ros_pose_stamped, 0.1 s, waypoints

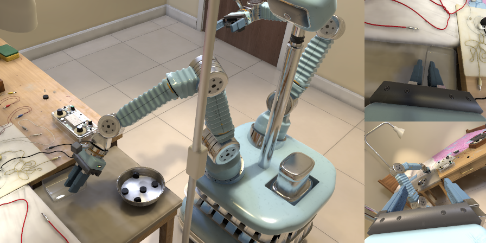R 315 -61 889, -6 100 -7, 92 2 -39, 94. L 215 712 634, 7 66 -75, 99 -11 0, 18. Camera -572 1119 1568, 52 -59 -62, -71 -70 7
right_pose: {position: {x: 0.3147, y: -0.0612, z: 0.8890}, orientation: {x: -0.597, y: -0.422, z: -0.361, w: 0.578}}
right_gripper: {position: 0.0940}
left_pose: {position: {x: 0.2152, y: 0.7117, z: 0.6340}, orientation: {x: -0.696, y: -0.626, z: -0.261, w: 0.236}}
left_gripper: {position: 0.0181}

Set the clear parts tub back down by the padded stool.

right_pose: {position: {x: 0.3151, y: -0.0609, z: 0.8889}, orientation: {x: -0.597, y: -0.422, z: -0.362, w: 0.578}}
left_pose: {position: {x: 0.2143, y: 0.7064, z: 0.6461}, orientation: {x: -0.697, y: -0.625, z: -0.261, w: 0.237}}
